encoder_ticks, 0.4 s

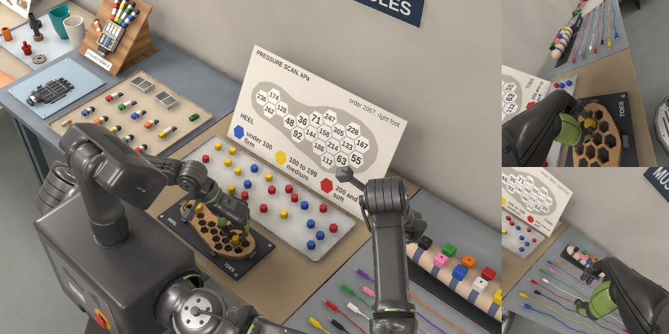R joints 108 72 -78 111 -91 94 -140, 424 -332 359, -18 3 -98, 98 -2 -18, 38, tips 15 21 124, 24 73 125, 6 73 125, -10 40 66, -21 39 59. L joints 43 48 -66 117 55 -55 4, 391 93 46, -1 0 -100, -52 86 0, 6, tips 15 -32 125, 16 -63 125, 7 -43 69, -10 -41 61, -21 -40 56. Torso joints 467. Base. Camera -285 -708 1373, 48 51 -71, 70 -71 -4
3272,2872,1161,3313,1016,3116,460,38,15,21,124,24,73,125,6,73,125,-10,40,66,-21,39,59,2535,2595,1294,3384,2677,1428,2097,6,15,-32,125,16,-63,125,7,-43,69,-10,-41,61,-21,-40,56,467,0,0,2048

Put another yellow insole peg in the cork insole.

3273,2872,1161,3314,1016,3117,460,38,15,21,124,23,74,125,6,73,125,-10,40,65,-21,39,59,2530,2593,1291,3376,2673,1435,2091,0,15,-37,123,16,-57,124,7,-43,69,-10,-41,61,-21,-40,56,467,0,0,2048
